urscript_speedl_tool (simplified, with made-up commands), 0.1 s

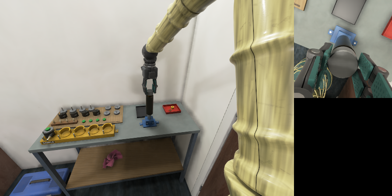R 16 334 666, 0 100 1, 96 0 28, 46. Head -25 31. Camera 618, 0 51 86, 100 0 0

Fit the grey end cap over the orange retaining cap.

speedl(in_tool([-0.003, 0.001, 0.048, 0.00, 0.00, 0.00]), a=5)
rq_move(169)
set_head([0.00, 0.00])
